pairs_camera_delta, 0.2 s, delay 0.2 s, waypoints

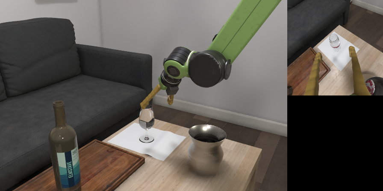R 51 29 1065, -23 51 83, 93 -13 34, 96. Camera 632, 0 -93 -37

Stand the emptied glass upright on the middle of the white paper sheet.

done
